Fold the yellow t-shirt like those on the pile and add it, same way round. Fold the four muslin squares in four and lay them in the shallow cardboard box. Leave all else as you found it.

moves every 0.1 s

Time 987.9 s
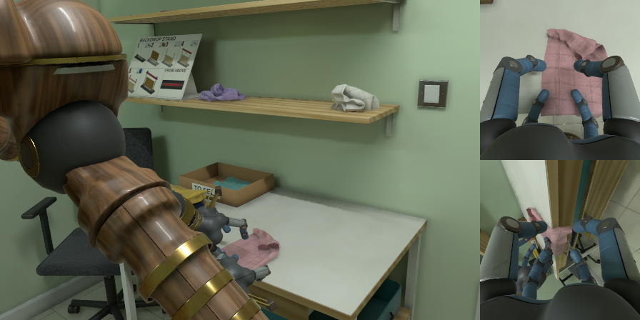C515 R495644479525552582412547496075t500453679i547500679m500547679r453500679e519592327 L486640529549567556584448489078t500550679i550500679m501452679r452501678e366579548

L498503501t500495498i494500498m498504499r504498499
L497503501t500497499i497500499m498501500r501498500
L497503501t500497499i496500499m499503499r502498499
L497503500t500493499i490500498m499509498r508499498
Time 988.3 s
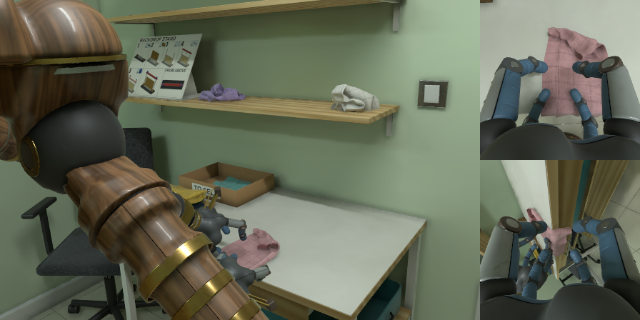C515 R495644479525552582412547496075t500453679i547500679m500547679r453500679e519592327 L485641529549567556584448489069t500546678i545500678m501457677r457502677e366580548

L496503500t500497501i497500501m499501502r501498502
L496502501t500499500i498500500m499501501r501498501
L497501501t500492497i488500496m499511496r511498497
L497502501t500496501i497500501m499500502r501498502
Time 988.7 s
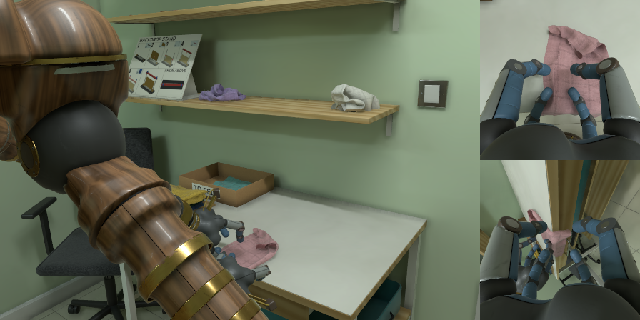C515 R495644479525552582412547496075t500453679i547500679m500547679r453500679e519592327 L484642529549567556584448489053t500538677i536500676m501466676r465501676e365580548

L496502501m499498502
Lt500502501i501500501m499498501r498499501
L497502500t500492497i487500496m499511497r510499497
L496503500t500488495i481500493m499517494r516498494
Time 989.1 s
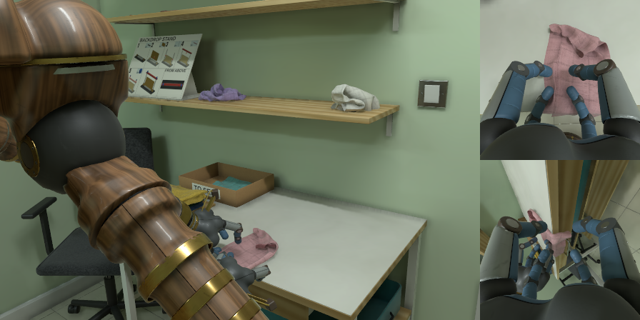C515 R495644479525552582412547496075t500453679i547500679m500547679r453500679e519592327 L483642529549567556584448489044t500534677i530500676m501471676r470501676e364580548

L496502501t500483493i476500489m499522490r523499490
L497500501t500505503i507500504m500493504r493499504
L497500500t500505505i512500507m500487507r488500507
L497501500t500506503i508500505m500492505r492500505
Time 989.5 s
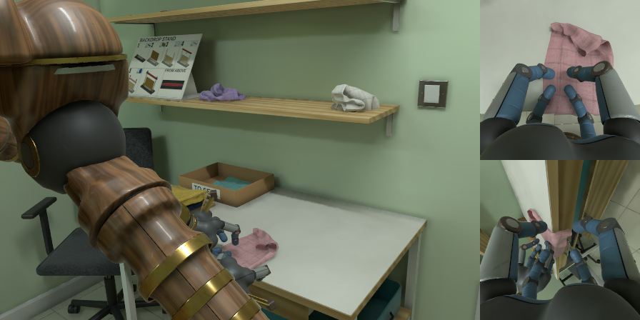C515 R495644479524552582412547496075t500453679i547500679m500547679r453500679e519592327 L482643530549567556584448489040t500532678i529500677m501473677r473501677e363580548

L497501500t500501502i503500503m500496503r496500503
L497502500t500500501i501500500m499497501r497499501
Lt500493497i491500496m499507497r507498497
Lt500485493i481500490m499516492r516498492
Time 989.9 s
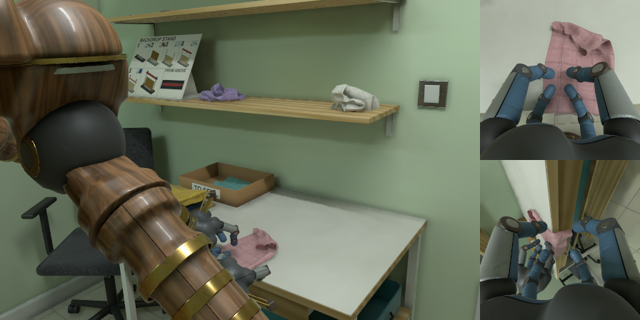C515 R495644479525552582412547496075t500453679i547500679m500547679r453500679e519592327 L482643530549567556585448489031t500528677i524500676m501477675r477501675e362580549

Li483500492r515498493
Lt500495498i492500497m499507497r508499497
L499499499t500510505i513500507m500488507r488500507
Lt500511506i517500508m500483508r482500508
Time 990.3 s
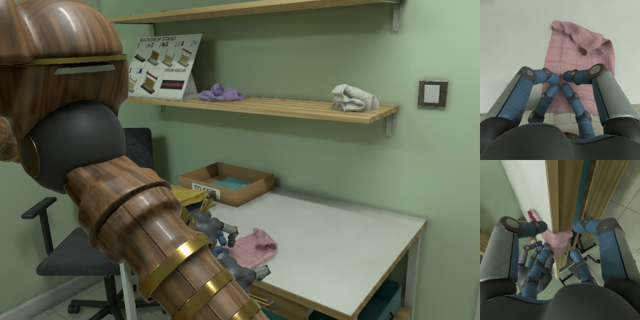C515 R495644479524552582412547496075t500453679i547500679m500547679r453500679e519592327 L482644530549567556584448489025t500525676i520500674m500481675r481500675e362580549

Li514500507
Lm499491504r490499504
Lm499493503r492499503
Li501500500m499493503r491498503
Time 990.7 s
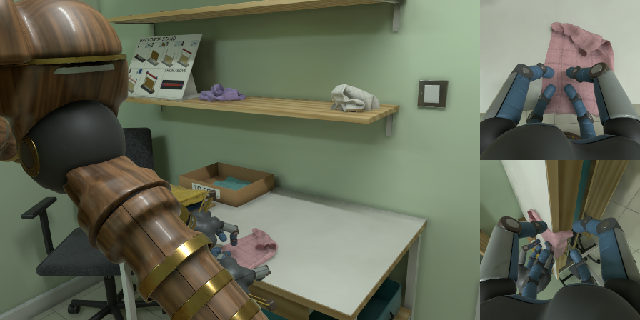C515 R495644479525552582412547496075t500453679i547500679m500547679r453500679e519592327 L482643530549567556584448489036t500530679i529500679m501474677r475501677e362580549

Lm499492503r491498504
Lr490498504
Lm498491503r490498504
Lm498491503r489498504
Lm498491503r489497504
Lm498490503r488497504
hold
L498502500r488497504
Lm497490504r488497504
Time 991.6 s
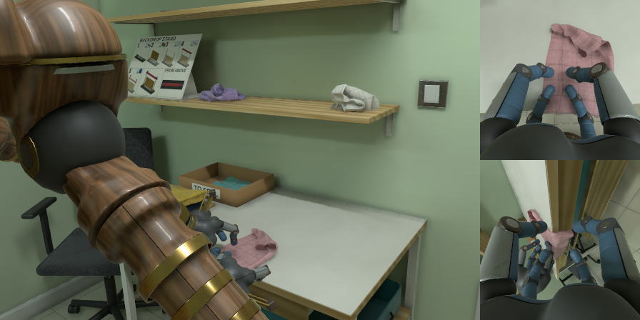C515 R495644479525552582412547496075t500453679i547500679m500547679r453500679e519592327 L482642530549567556584447489039t500530679i530500679m501471678r472501678e362580549

L499502500r488496504
hold
L499502500r489496504
L500503502
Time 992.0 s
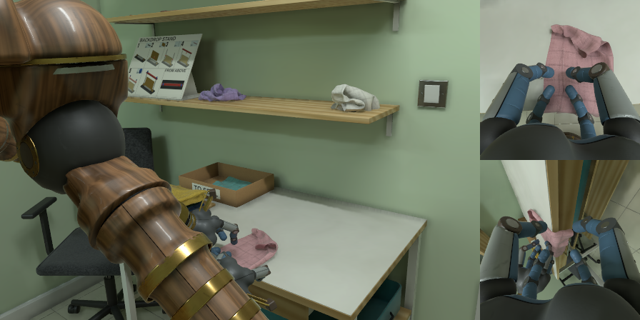C515 R495644479525552582412547496075t500453679i547500679m500547679r453500679e519592327 L482642530549567556584447489041t500530679i530500679m500470679r470500679e363580549

L501503504
L503502505
L503503506
L503503505
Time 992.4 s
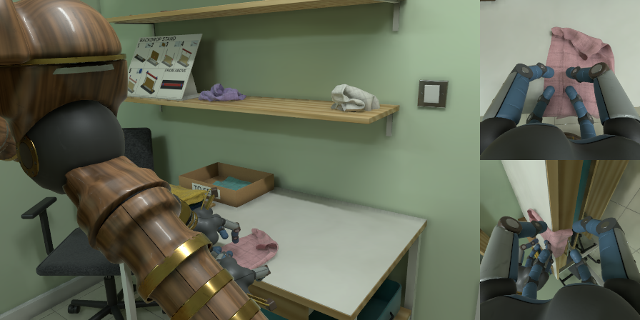C515 R495644479525552582412547496075t500453679i547500679m500547679r453500679e519592327 L483642532549567556584448489042t500530679i530500679m499468680r469499679e363579549

L503502505m500494502r492498503
L503502506m500495502
L503502506
L503502506m501496501r493499503
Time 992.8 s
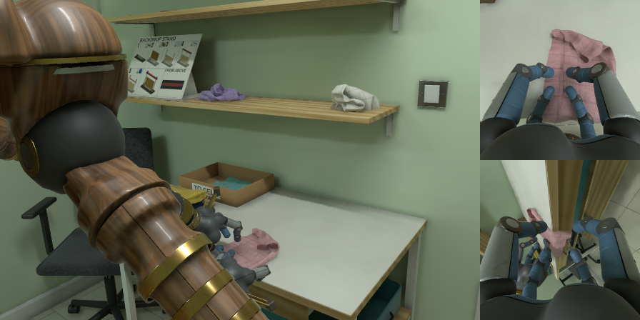C515 R495644479525552582412547496075t500453679i547500679m500547679r453500679e519592327 L485641533549567556584448489042t500530679i530500679m499468680r468499679e363578550

L502502505
Lm501497501r494499503
hold
Lm501498501r494499502
hold
Lm502499501
Lr494499502
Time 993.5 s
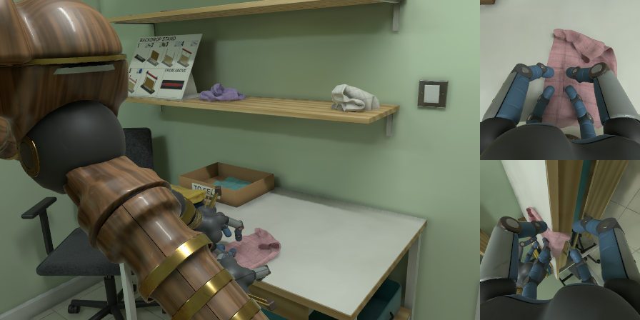C515 R495644479525552582412547496075t500453679i547500679m500547679r453500679e519592327 L485642535549567556584447489041t500530679i530500679m500469680r469500680e364578550

hold
Lm501499500r495499502
hold
Lm501500500r495499501
hold
L500502501
Lm501500500
L498501499r495499502
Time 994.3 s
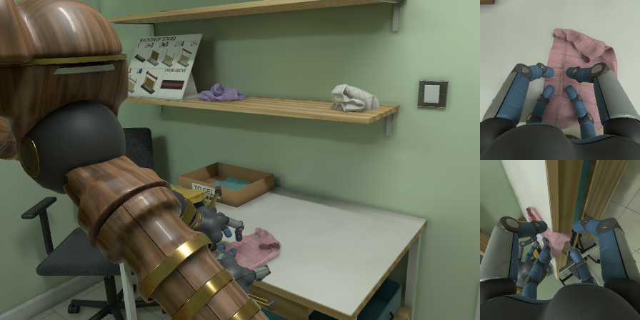C515 R495644479525552582412547496075t500453679i547500679m500547679r453500679e519592327 L485642535549567556584447489040t500530679i530500679m501470679r470500679e364578550

L497501498
L496501497
L495501496m500499500r495498502
L495501495m499499500
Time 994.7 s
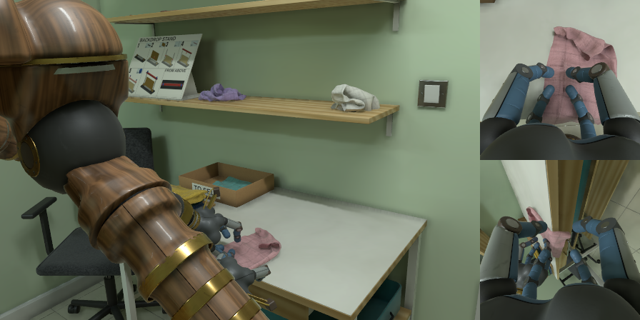C515 R495644479524552582412547496075t500453679i547500679m500547679r453500679e519592327 L484642533549567556584447489040t500530679i530500679m501470679r470501679e363578549

L496502496
L497502497r495497502
hold
Lr495496503
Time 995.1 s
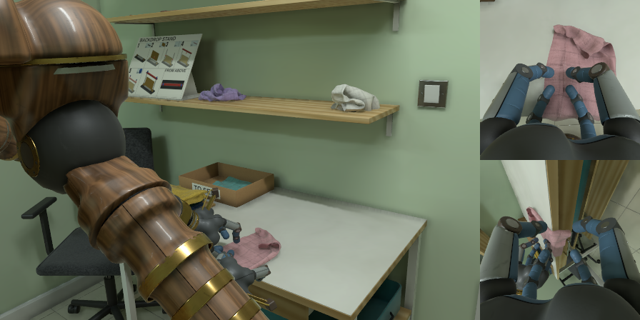C515 R495644479525552582412547496075t500453679i547500679m500547679r453500679e519592327 L484642532549567556584447489040t500530679i530500679m501470679r471501679e363579549

hold
Lt500501500i501500500m499498500r494496502
L498497500r493496502
L496492499i501500500m499497500r492495502
L494487497t500502500i503500500m500497500r492497501
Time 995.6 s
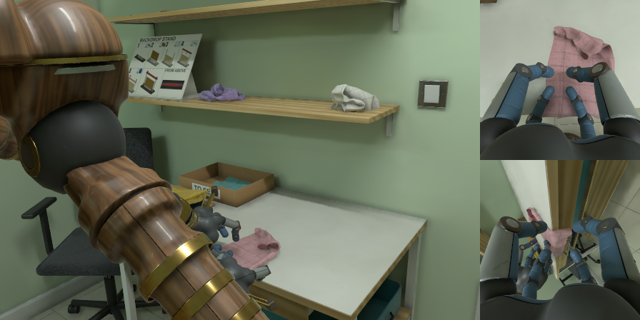C515 R495644479524552582412547496075t500453679i547500679m500547679r453500679e519592327 L483640532549567556584448489043t500531679i531500679m500468679r465497681e363578550

L493484495i502500500m500499500r498500500
L489487493501502499500t500503500i503500500m500498500r501503498
L486492491502504498500r503503498
L483496490502505498500t500503500i503500500m500497500r501502499
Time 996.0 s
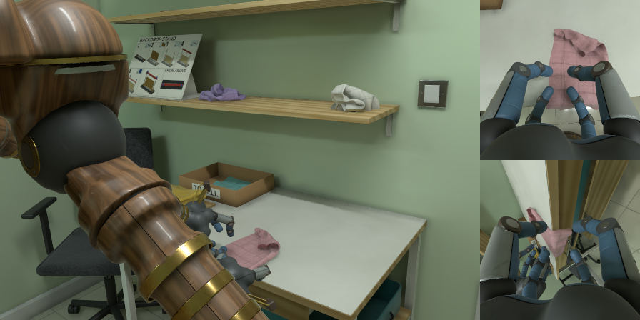C515 R495644479524552582412547496075t500453679i547500679m500547679r453500679e519592327 L478635528552565555583446484048t500534679i534500679m500466679r465500679e360576551

L480498488502505498500m500498500
L478498487502505498500t500503500i503500500m500497500r498500500e480500502
L477498486502505498500t500501500m500498500
L478498487502505498500t500502500i503500500m500497500r497500500
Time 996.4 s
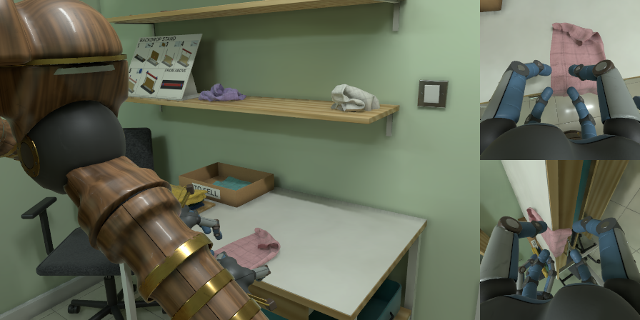C515 R495644479524552582412547496075t500453679i547500679m500547679r453500679e519592327 L469634522559562552580444476054t500537679i537500679m500463679r463500679e351575552

L479499488502505498500i502500500m500499500r498500500
L480502488502505497500t500503500i503500500m500497500r497500500
L481504490502506497500t500501500i501500500m500499500r499500500
L482509492502507498500t500503500i503500500m500497500r497500500e478496501
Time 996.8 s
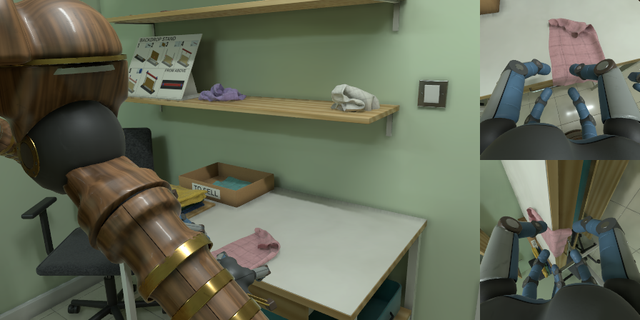C515 R495644479524552582412547496075t500453679i547500679m500547679r453500679e519592327 L461635517566557549575442467058t500539679i539500679m500461679r461500679e343573553

L482515493502507497500t500501500i501500500m500498500r498500500
L486519494502507497500t500503500i503500500m500497500r497500500
L491520497501506498500
L497518501500504499500
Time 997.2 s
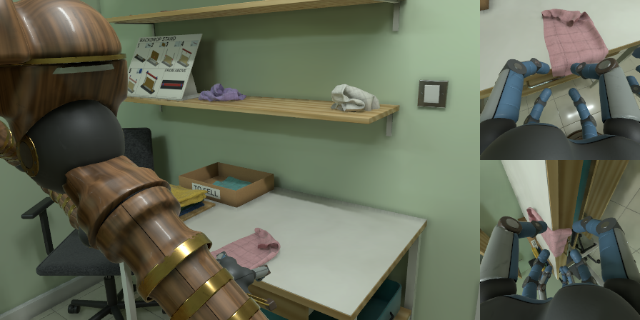C515 R495644479525552582412547496075t500453679i547500679m500547679r453500679e519592327 L456644515572554544569441459064t500542679i542500679m500458679r458500679e335572553

L502516504
L504512505
L504508504500500500500
L502504503
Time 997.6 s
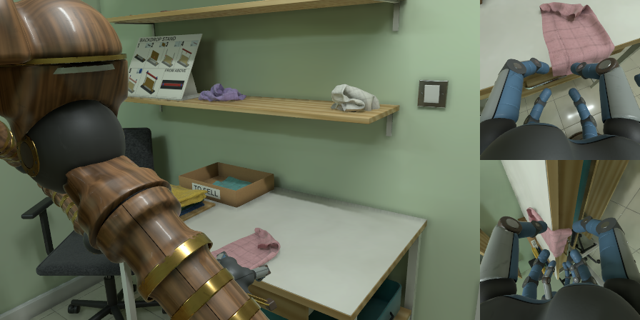C515 R495644479525552582412547496075t500453679i547500679m500547679r453500679e519592327 L458649517573553543569440458065t500542679i542500679m500458679r458500679e336573552

hold
hold
hold
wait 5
L505502496500496500500t500502500i502500500m500498500r498500500
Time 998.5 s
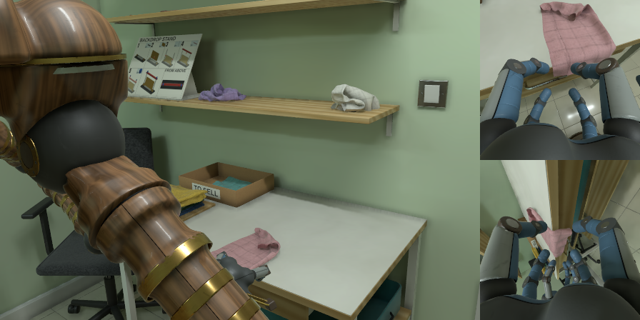C515 R495644479525552582412547496075t500453679i547500679m500547679r453500679e519592327 L458649517573554543569440458065t500542679i542500679m500458679r458500679e336573552

L512504492500493500500t500503500i503500500m500497500r497500500e516528487
L514504492501491499500i503500500m500497500r497500500e518531484
L513504494501491499500t500502500i503500500m500497500r497500500e519528484
L512504496500491500500t500502500i503500500m500497500r497500500
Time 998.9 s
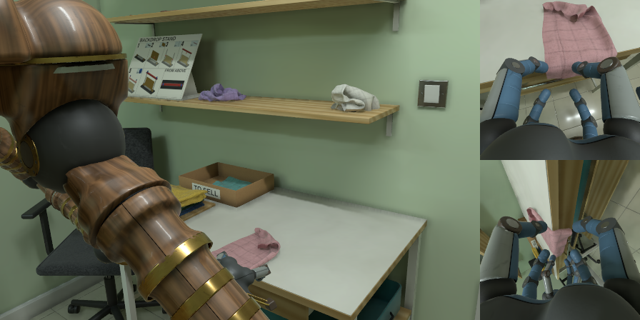C515 R495644479525552582412547496075t500453679i547500679m500547679r453500679e519592327 L464651515567553552573440467071t500545679i545500679m500455679r455500679e343585546

L511504497500491500500t500503500m500497500r497500500
L510501500500493499500i502500500
L509501503500495499500t500502500i502500500m500498500r498500500
L510501506
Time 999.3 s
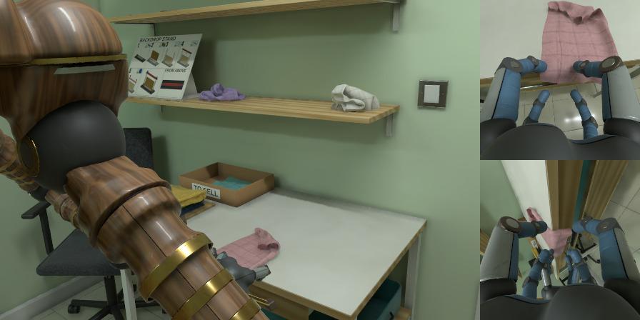C515 R495644479525552582412547496075t500453679i547500679m500547679r453500679e519592327 L469652516561553559576440475077t500548679i548500679m500452679r452500679e350593541

L512500509501499500500t500501500
L511500510i501500500r499500500
L509500509t500499500i499500500m500501500r501500500
L504499505t500499500
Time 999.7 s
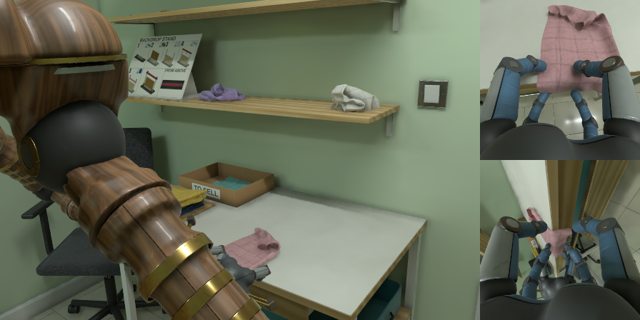C515 R495644479525552582412547496075t500453679i547500679m500547679r453500679e519592327 L474653520560553560576440476078t500549679i549500679m500451679r451500679e353592542

L500497501t500498500i497500500m500503500r503500500
L496495499t500496499i494500498m500506498r506500498
L493494497t500490497i485500495m500515495r515500495e494501500
L493494497t500499500i498500500m500501500r502500500
